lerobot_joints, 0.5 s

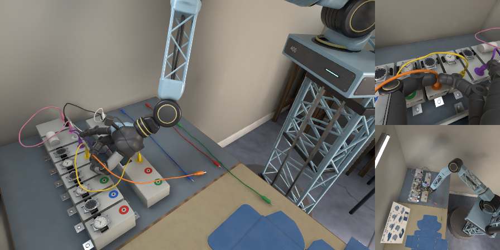R joints 9 71 26 100 8 -46 59, 900 165 90, 83 13 -53, 16 -99 0, 0, tips 0 -13 156, 30 108 169, 0 10 158, -30 107 170. Torso joints 695. Base. Camera 756 662 612, -22 -76 -61, -97 21 9
{"j1.pos": 9.1, "j2.pos": 71.1, "j3.pos": 26.2, "j4.pos": 100.1, "j5.pos": 8.2, "j6.pos": -46.4, "j7.pos": 58.6, "grip.pos": 0, "thumb_x.pos": 0.0, "thumb_y.pos": -12.8, "thumb_z.pos": 156.2, "index_x.pos": 30.3, "index_y.pos": 107.6, "index_z.pos": 169.2, "middle_x.pos": 0.0, "middle_y.pos": 9.8, "middle_z.pos": 158.5, "ring_x.pos": -30.3, "ring_y.pos": 107.3, "ring_z.pos": 169.8, "t1.pos": 695.3, "forward.pos": 0.0, "left.pos": 0.0, "turn_left.pos": 0.0}

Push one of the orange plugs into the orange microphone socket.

{"j1.pos": 8.9, "j2.pos": 72.9, "j3.pos": 25.9, "j4.pos": 98.8, "j5.pos": 7.7, "j6.pos": -46.3, "j7.pos": 58.6, "grip.pos": 0, "thumb_x.pos": 0.0, "thumb_y.pos": 6.5, "thumb_z.pos": 143.2, "index_x.pos": 30.3, "index_y.pos": 95.9, "index_z.pos": 176.3, "middle_x.pos": 0.0, "middle_y.pos": -20.2, "middle_z.pos": 136.7, "ring_x.pos": -30.3, "ring_y.pos": 96.9, "ring_z.pos": 175.3, "t1.pos": 693.4, "forward.pos": -0.2, "left.pos": 0.0, "turn_left.pos": 0.0}
